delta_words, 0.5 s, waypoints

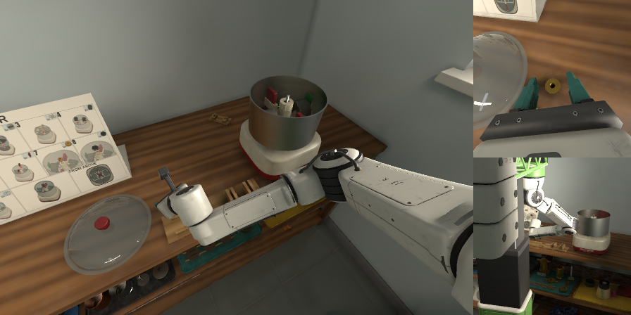R -228 580 325, -55 70 45, 63 0 78, 56. Base. Camera 1400, 0 75 66, 100 0 0

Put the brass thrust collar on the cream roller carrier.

R right 0 close 47
